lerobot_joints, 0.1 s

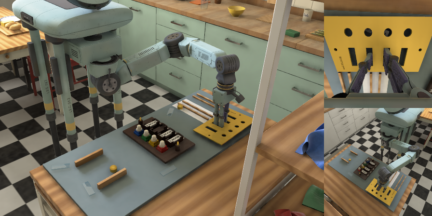R joints -77 108 83 93 72 93 -20, 696 247 41, 4 0 -100, 4 -100 0, 28. Torso joints 568. Base. Camera 1330 -679 770, -62 58 -53, 67 74 1
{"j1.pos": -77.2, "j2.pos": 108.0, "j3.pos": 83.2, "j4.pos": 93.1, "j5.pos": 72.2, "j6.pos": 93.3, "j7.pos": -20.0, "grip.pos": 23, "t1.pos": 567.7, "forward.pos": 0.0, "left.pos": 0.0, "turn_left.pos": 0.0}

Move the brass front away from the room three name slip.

{"j1.pos": -78.9, "j2.pos": 109.1, "j3.pos": 81.4, "j4.pos": 94.0, "j5.pos": 71.1, "j6.pos": 94.2, "j7.pos": -19.9, "grip.pos": 0, "t1.pos": 568.1, "forward.pos": -0.1, "left.pos": 0.2, "turn_left.pos": 0.0}
